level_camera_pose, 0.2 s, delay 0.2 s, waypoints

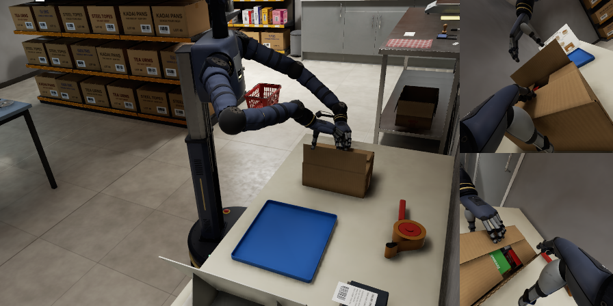R 332 781 1384, 15 99 3, 99 -15 -2, 96, tips 15 -12 123, 21 105 124, 4 106 125, -13 107 122, -28 104 103. L 424 911 1557, -8 88 -46, 14 47 87, 96, tips 15 12 123, 20 -102 125, 4 -105 126, -13 -107 122, -28 -104 102. Base. Camera 1786, -4 49 87, 100 9 0
R583695596515599503599485498096t500500500i500500500m500500500r500500500l500500500 L606728639492588454514547587096t500500500i500500500m500500500r500500500l500500500 B500500500

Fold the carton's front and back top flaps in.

R574699586525596510591473531096t500501500r500499500l500501499 L606729640493589454514546588096i500507502m501500500l499500500
